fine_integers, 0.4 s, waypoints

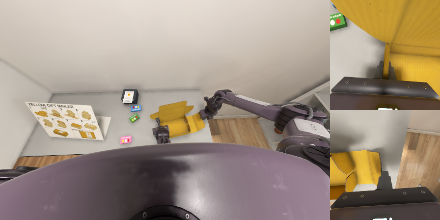R 425 -324 72, 0 -1 -100, 16 -99 1, 0. L 393 14 21, 52 9 -85, 17 -99 0, 9. Base. Camera 113 -7 842, 47 -3 -88, -7 -100 0
42458,-32352,7229,31194,2585,5,0,39348,1437,2063,-29655,-2502,-8418,919,0,0,0

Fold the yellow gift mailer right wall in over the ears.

42621,-32904,7358,31944,2654,-216,43,39525,1488,1106,-29563,-2507,-8725,698,-4,-12,-1
